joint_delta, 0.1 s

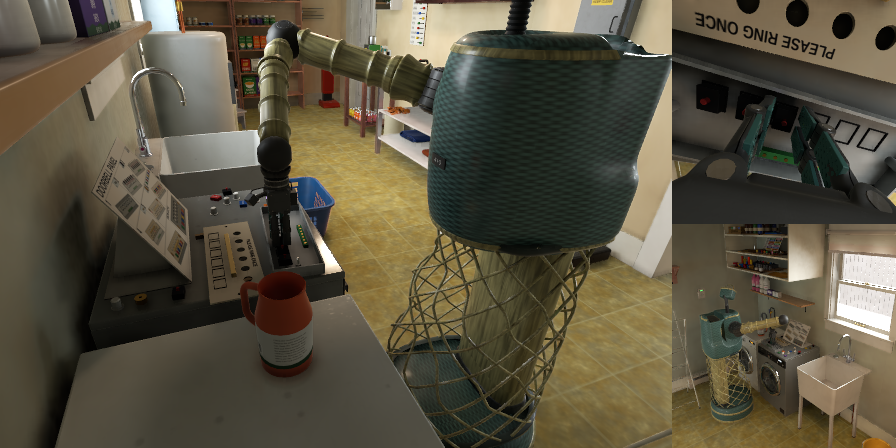R joints 110 40 53 124 90 62 -98, 585 -124 34, 0 0 -100, -4 -100 0, 33. Torso joints 669. Base. Camera 718 813 573, -26 -84 -47, -96 29 1

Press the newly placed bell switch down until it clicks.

R508502503502509505496507 B500500500
